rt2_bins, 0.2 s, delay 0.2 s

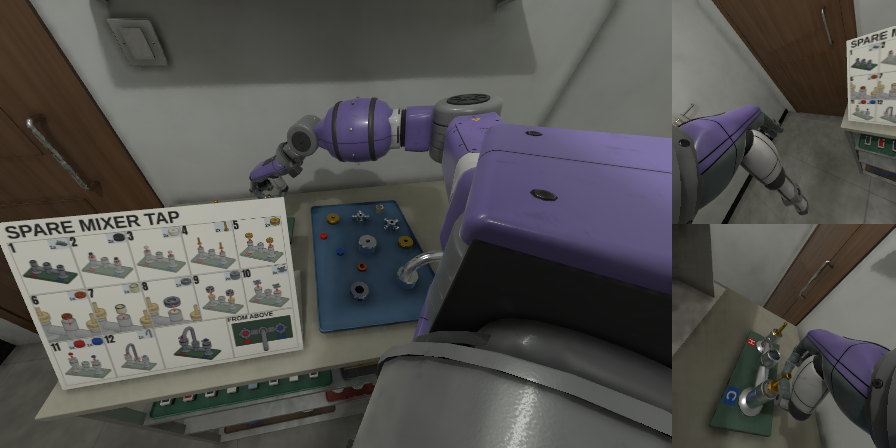R 530 -407 118, 11 -3 -99, 94 34 9, 0, tips 18 35 106, 19 55 108, 7 45 63, -10 42 57. L 401 291 319, 0 0 -100, -100 0 0, 96, tips 15 12 123, 21 -106 124, 4 -106 125, -13 -107 122. Base. Head -60 43. Camera 123 -72 485, 37 -64 -68, -86 -51 0

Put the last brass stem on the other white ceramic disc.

0 129 128 125 128 128 128 255 128 128 128 128 128 128 128 128 128 128 128 128 128 128 128 128 128 128 0 128 128 128 128 128 128 128 128 128 128 128 128 128 128 128 128 128
